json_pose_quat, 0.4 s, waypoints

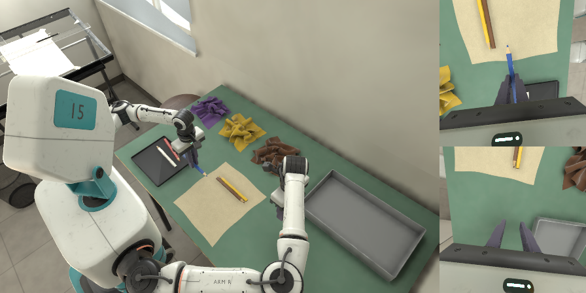R 505 -303 132, 0 0 -100, 100 1 0, 40. L 435 126 77, -1 0 -100, -100 0 1, 13. Base. Camera 82 -532 1025, 40 52 -76, 74 -67 -7
{"right": {"position": [0.505, -0.303, 0.132], "rotation": [0.000, -0.704, -0.710, 0.001], "gripper": 0.040}, "left": {"position": [0.435, 0.126, 0.077], "rotation": [0.000, 0.706, -0.708, -0.003], "gripper": 0.013}, "base": [0.000, 0.000, 0.000]}

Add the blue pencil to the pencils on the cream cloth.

{"right": {"rotation": [0.001, -0.704, -0.710, 0.001]}, "left": {"position": [0.481, -0.002, 0.061], "rotation": [0.001, 0.703, -0.711, 0.000], "gripper": 0.011}}
